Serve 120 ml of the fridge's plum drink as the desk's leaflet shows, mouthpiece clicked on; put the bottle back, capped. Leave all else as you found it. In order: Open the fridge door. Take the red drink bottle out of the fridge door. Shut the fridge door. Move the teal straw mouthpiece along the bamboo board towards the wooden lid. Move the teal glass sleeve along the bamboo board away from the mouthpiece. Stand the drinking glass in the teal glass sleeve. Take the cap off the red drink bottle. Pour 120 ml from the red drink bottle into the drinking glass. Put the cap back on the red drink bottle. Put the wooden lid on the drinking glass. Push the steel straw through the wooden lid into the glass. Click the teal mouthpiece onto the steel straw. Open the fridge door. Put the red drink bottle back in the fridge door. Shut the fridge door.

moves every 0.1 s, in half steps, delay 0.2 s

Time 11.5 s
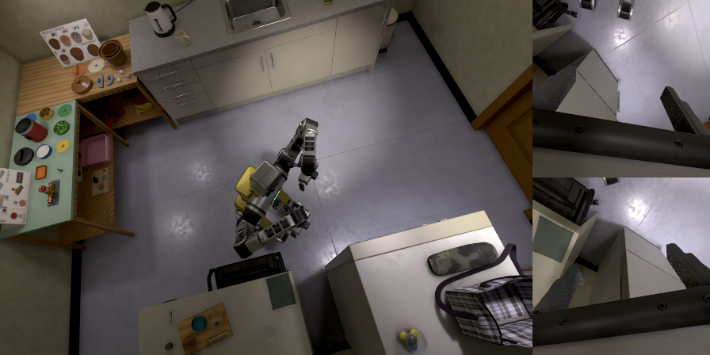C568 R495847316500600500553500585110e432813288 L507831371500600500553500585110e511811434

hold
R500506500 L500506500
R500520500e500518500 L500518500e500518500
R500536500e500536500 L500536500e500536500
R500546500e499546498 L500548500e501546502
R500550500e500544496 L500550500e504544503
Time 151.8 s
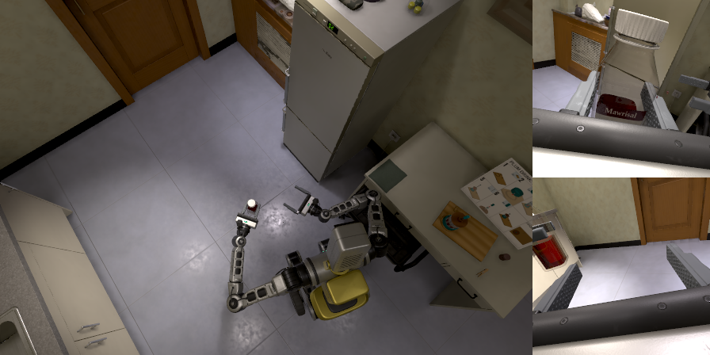C569 R525894374414503551551501586110e635896379 L478884359529500596596500471054e464892235

B572505571
B573504573
B574504573
B574505572
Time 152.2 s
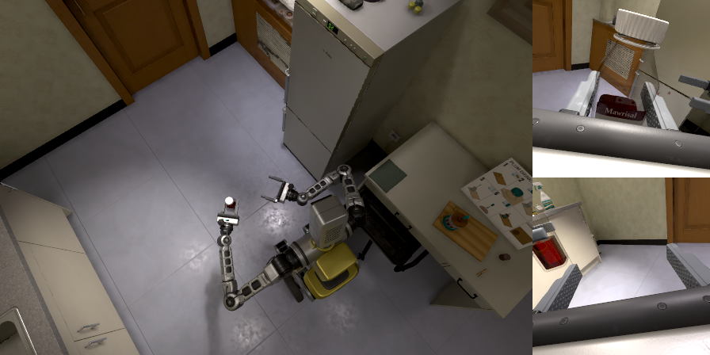C569 R494894385406503534534501594110e606896406 L451884361511500599599500489054e461892237

B573505571
B571505571
B569505569
L500498498 B567504567
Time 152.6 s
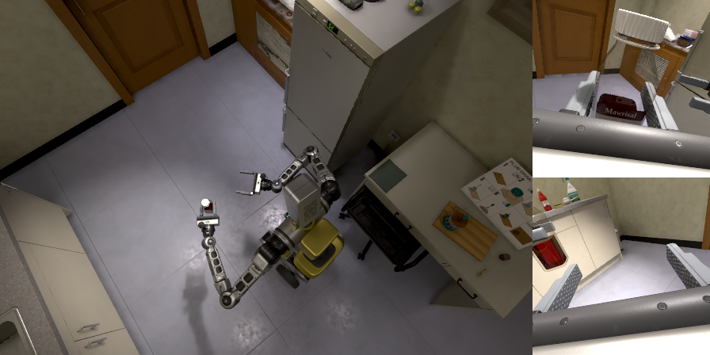C569 R456894391401503512512501599110e561896436 L419884358489500599599500511054e456892239

B564504564
B561503560
B557503556
L500500502 B553502553
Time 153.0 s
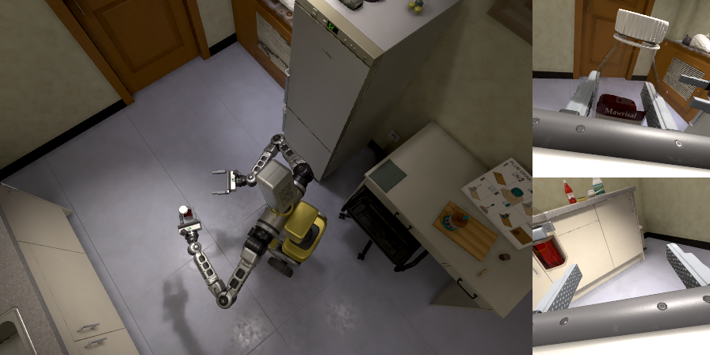C569 R417894387401503490490501599110e504896456 L388884347467500594594500533054e450892239

R502500500 B549502549
B544502544
B539502538
B533501533
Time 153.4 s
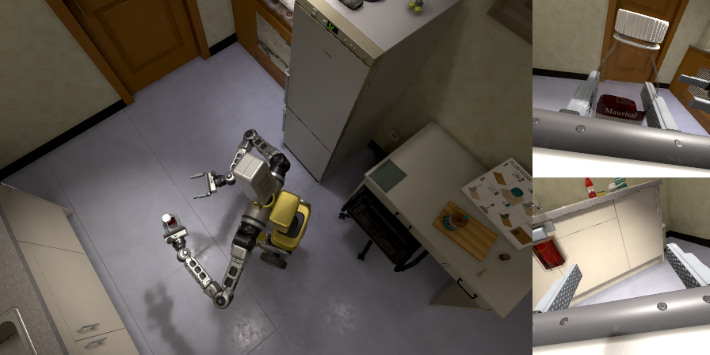C569 R391894380403503474474501597110e467896461 L368884336453500588588500547054e447892239

B528500527
L502498502 B522500522
B516500516
R502498502 L500498502 B509500509
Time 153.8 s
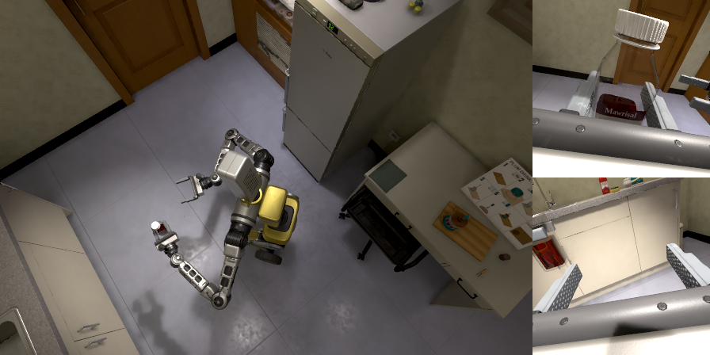C569 R377894375406503466466501594110e450896462 L358884329445500584584500555054e445892239

hold
B504500497
R500500500 B510500493
B517500488
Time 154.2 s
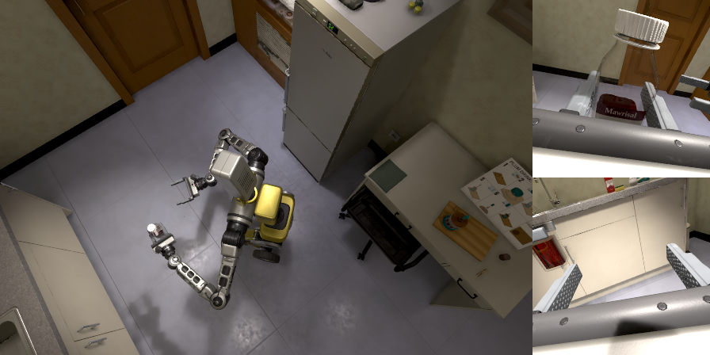C569 R372894372407503463463501593110e442896462 L355884326443500582582500557054e444892239

B523500483
B530499477
B536499473
B541499469
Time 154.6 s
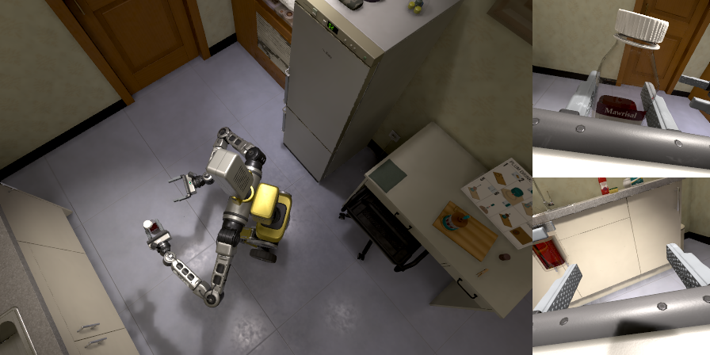C569 R367894378406503466466501594110e440896465 L348884332446500584584500554054e434892242

B546499465
R500500502 L500500502 B551498461
B556498457
B560497454
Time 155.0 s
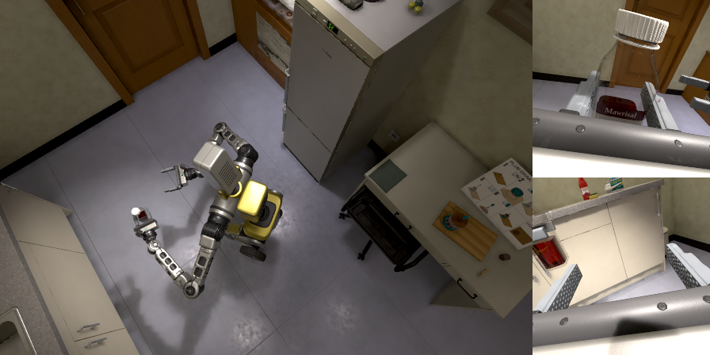C569 R350894397403503477477501597110e432896478 L327884354455500589589500545054e398892257

B563497452
B566497449
B568497447
B571496446
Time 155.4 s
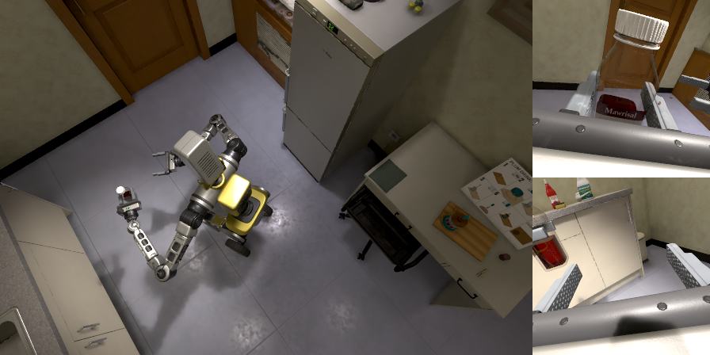C569 R335894421401503489489501599110e426896489 L306884381466500594594500534054e369892273

B572496445
B573496444
L500498500 B573496443
B573496444
